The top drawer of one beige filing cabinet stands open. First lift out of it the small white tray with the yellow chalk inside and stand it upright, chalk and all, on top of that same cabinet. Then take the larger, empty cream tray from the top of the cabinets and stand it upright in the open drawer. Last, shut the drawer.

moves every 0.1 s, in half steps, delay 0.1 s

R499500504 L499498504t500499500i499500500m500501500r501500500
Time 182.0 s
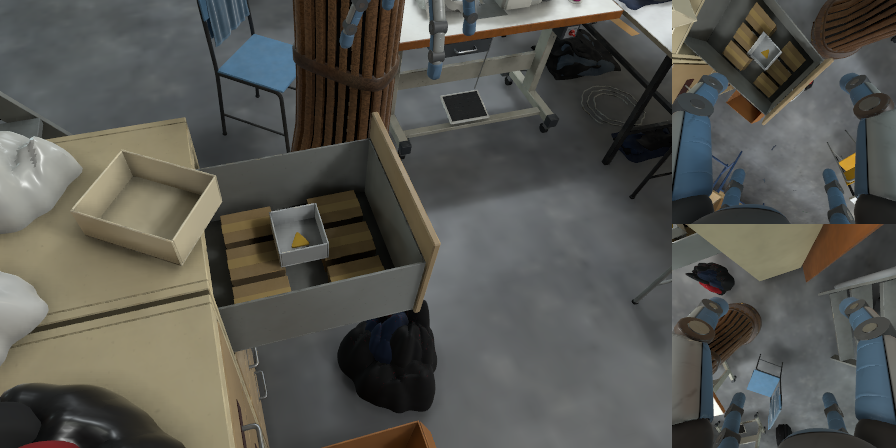C552 R335605564500600492432506573195t500390679i609500679m500609679r391500679e431551536 L534620448497600494475505597196t500610679i610500679m500390679r390500679e624571505

L496506504t500494500i494500500m500506500r506500500
L492518503499502499500t500488500i488500500m500512500r512500500
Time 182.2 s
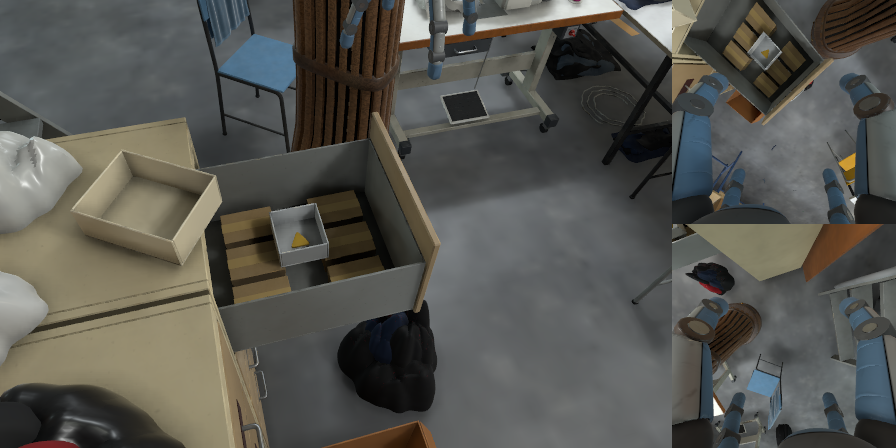C552 R335605564500600492432506573195t500390679i609500679m500609679r391500679e431551536 L534620448497600494474504597196t500609679i609500679m500391679r391500679e624571505

L483538501497506497500t500489500i488500500m500512500r512500500
L476558499496510496500t500491500i489500500m500511500r511500500
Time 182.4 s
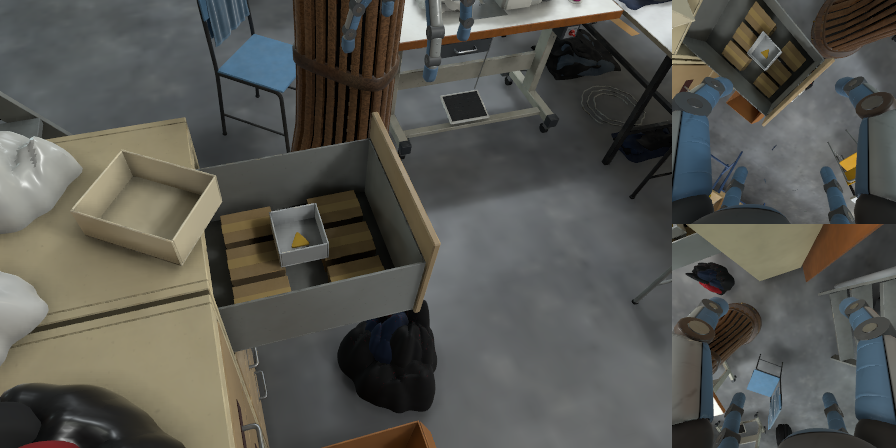C552 R335605564500600492432506573195t500390679i609500679m500609679r391500679e431551536 L533623448497600494476505597182t500601679i601500679m500399679r399500679e624572504

L470574500493514493500t500494500i489500500m500511500r511500500e482530469
L465586497491518492500t500495500i489500500m500511500r511500500e478530465
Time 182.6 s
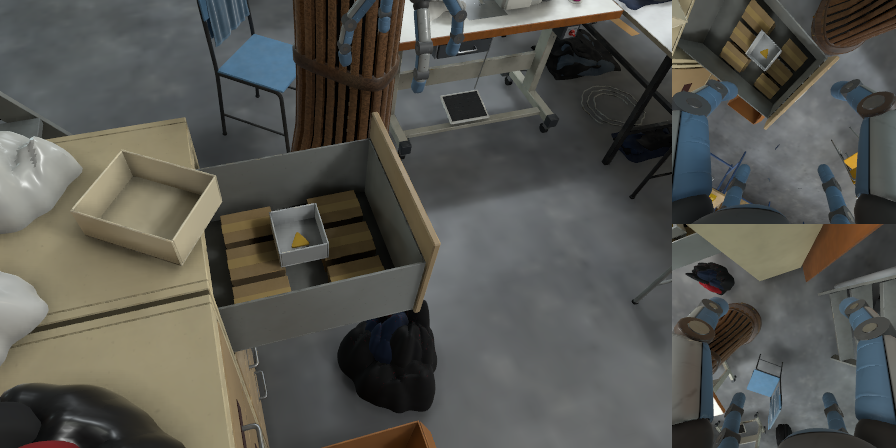C552 R335605564499600492432506573195t500390679i609500679m500609679r391500679e431551536 L530631447499600492480507598170t500595679i594500679m500406679r406500679e623575501

L465590497490522490500t500495500i489500500m500511500r511500500e476536464
L463590498490524490500t500493500i489500500m500511500r511500500e472536463
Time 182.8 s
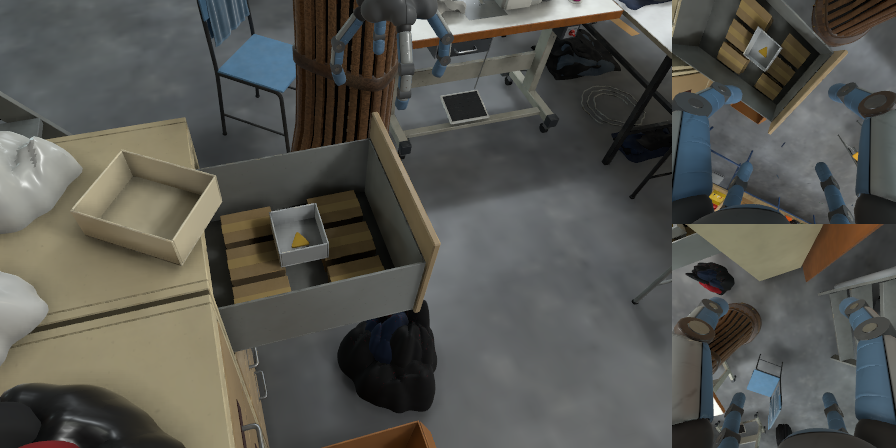C552 R335605564499600492432506573195t500390679i609500679m500609679r391500679e431551536 L526641446502599489488511599159t500592679i587500679m500413679r413500679e621578498

L463592498487524491500t500492500i489500500m500511500r511500500e469536463
L463590498485526489500t500491500i488500500m500512500r512500500e465534462
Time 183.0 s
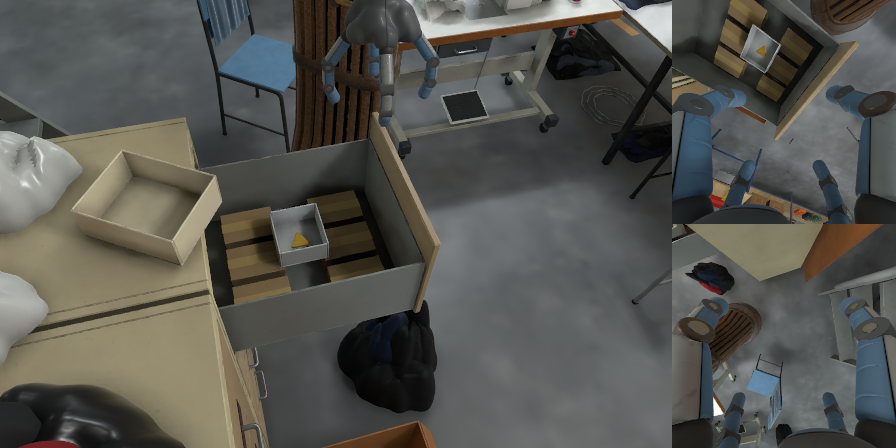C552 R335605564499600492432506573195t500390679i609500679m500609679r391500679e431551536 L522651445504599485498515599149t500588679i580500679m500420679r420500679e618582494

L465590500488528489500t500491500i488500500m500512500r512500500e462536462
L463592498488526489500t500491500i488500500m500512500r512500500e462540462
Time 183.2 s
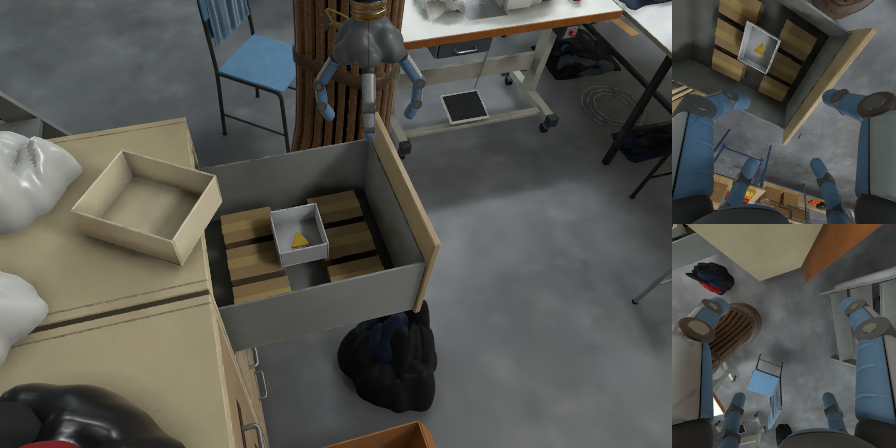C552 R335605564499600492432506573195t500390679i609500679m500609679r391500679e431551536 L519662444507598480509520598136t500582679i573500679m500427679r427500679e614586490

L463592498485526489500t500491500i488500500m500512500r512500500e456540462
L463592498485528489500t500491500i488500500m500512500r512500500
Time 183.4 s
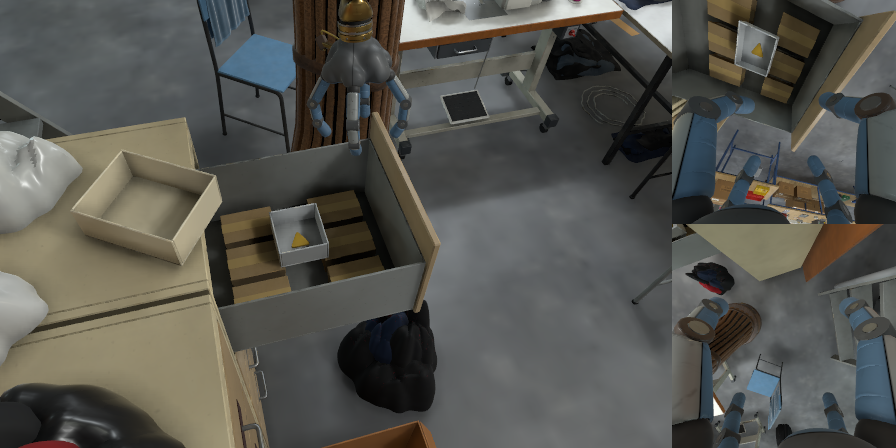C552 R335605564499600492432506573195t500390679i609500679m500609679r391500679e431551536 L515672443509596475519523595123t500576679i566500679m500434679r434500679e610590486

L465592497488526489500t500490500i488500500m500512500r512500500
L465592497490524490500t500488500i488500500m500512500r512500500e452546466
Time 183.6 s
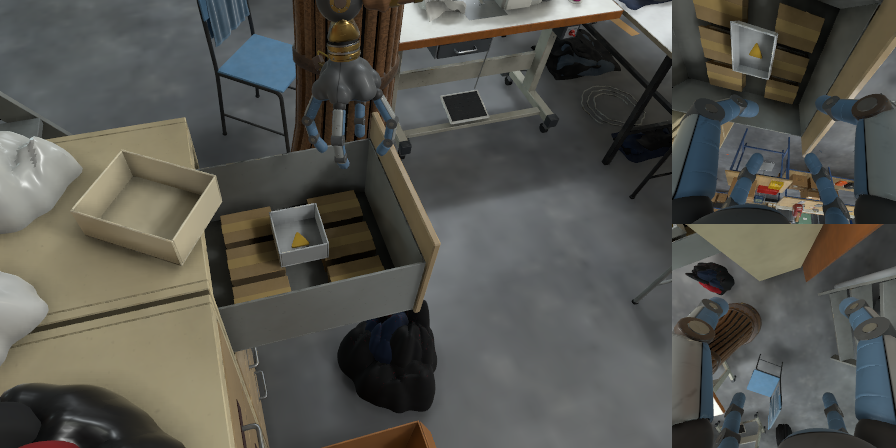C552 R335605564499600492432506573195t500390679i609500679m500609679r391500679e432551536 L511683443510595469531527591110t500570679i559500679m500441679r441500679e606594482

L466592498490522490500t500488500i487500500m500513500r513500500e451546468
Re499504499 L466592498488520492500t500488500i487500500m500513500r513500500e450552472
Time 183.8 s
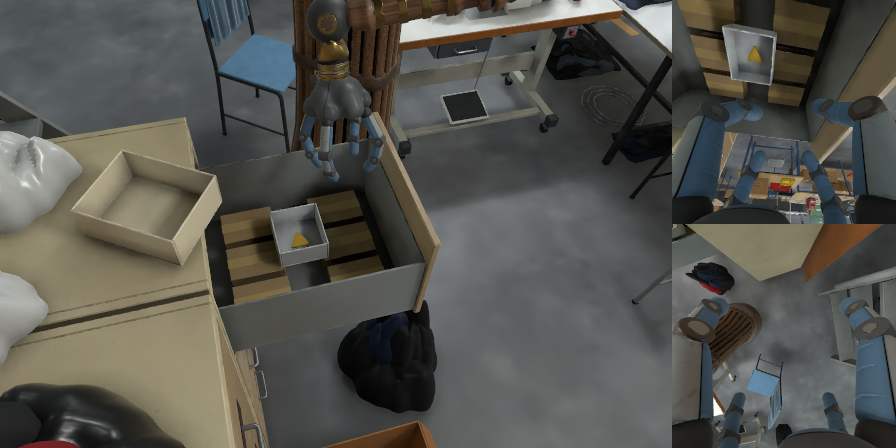C552 R335605564499600492432506573195t500390679i609500679m500609679r391500679e432551536 L508691442511593466538528588099t500565679i554500679m500446679r446500679e601599479

L467592497490518493500t500487500i489500500m500511500r511500500e451558476
L469590495493514493500t500487500i494500500m500506500r506500500e454556479
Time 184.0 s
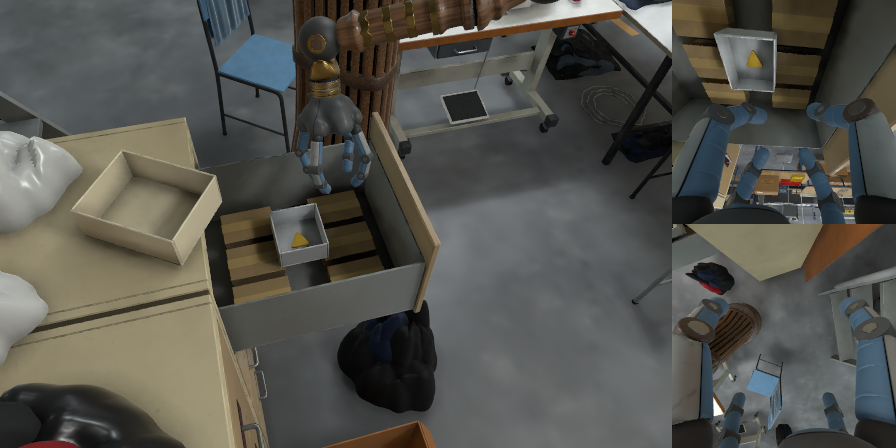C552 R335605564500600492432506573195t500390679i609500679m500609679r391500679e432551536 L504702441511592462545530584084t500557679i546500679m500454679r454500679e595605476

L473586497496508496500t500487500i496500500m500504500r504500500e460556484
L479578496t500496499i493500498m500507498r507500498e466554490
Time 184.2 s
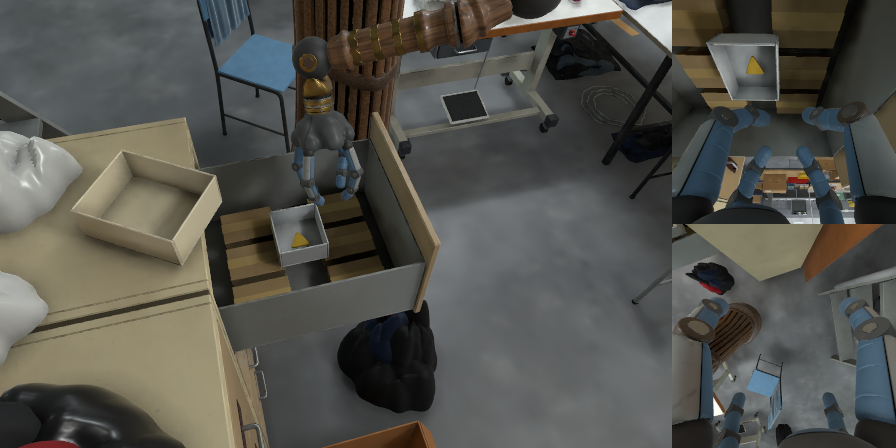C552 R335605564499600492432506573195t500390679i609500679m500609679r391500679e432551536 L500714440512590458552530580067t500546679i540500679m500460679r460500679e590611473

L486566498t500487494i478500491m500522491r522500491e477546495
L493552499t500498499i499500499m500501499r501500499e480538498
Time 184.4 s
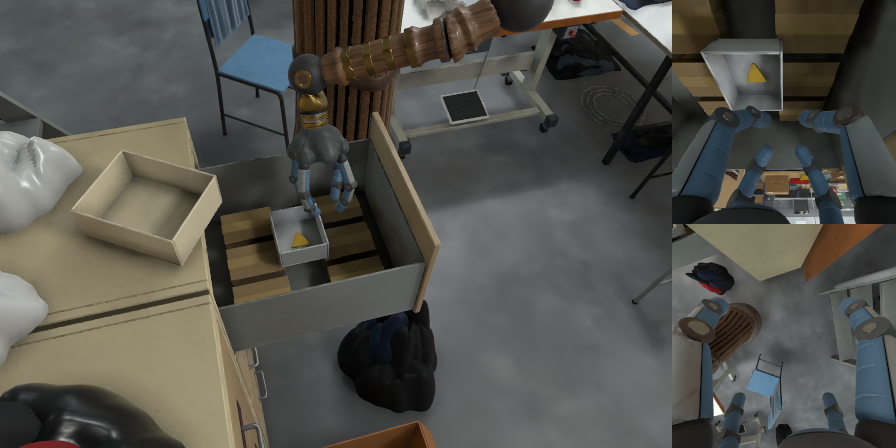C552 R335605564499600492432506573195t500390679i609500679m500609679r391500679e432551536 L498723439512590458552531580059t500542679i536500678m500464678r464500678e586617472

L496538502t500491498i492500497m500508497r508500497
L499526501t500504503i512500504m500488504r488500504
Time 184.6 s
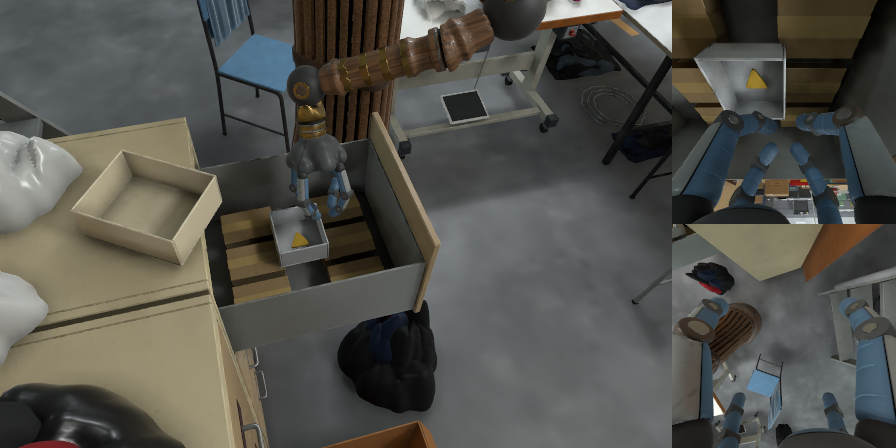C552 R335605564499600492432506573195t500390679i609500679m500609679r391500679e432551536 L497728439512590458552531580047t500537676i529500675m500471675r471500675e584621472

L499514501t500502502
Li509500503m500491503r491500503
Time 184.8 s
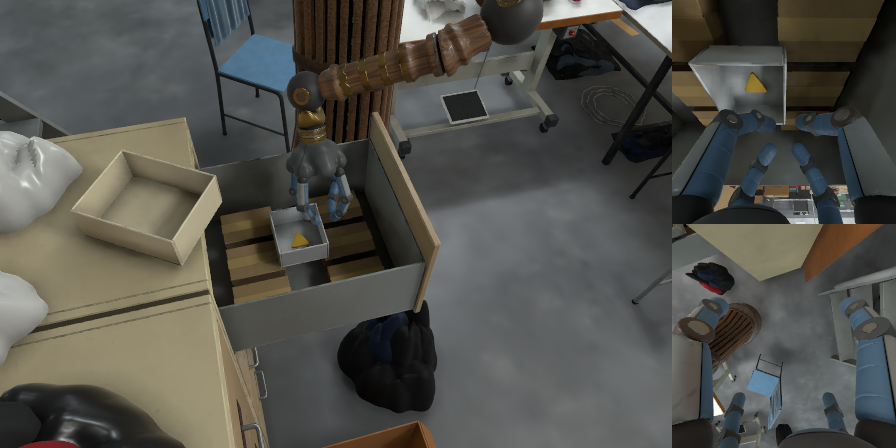C552 R335605564499600492432506573195t500390679i609500679m500609679r391500679e432551536 L497731439512590458552531580046t500535677i530500676m500470676r470500676e584623472

hold
hold
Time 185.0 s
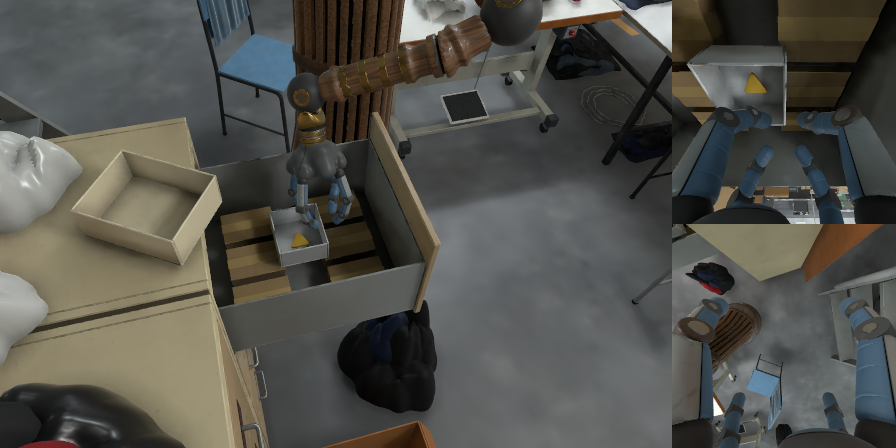C552 R335605564500600492432506573195t500390679i609500679m500609679r391500679e432551536 L497731438512590458552531580058t500539679i538500678m500462678r462500678e583624472

L499498504
hold
L500496506
L499496507
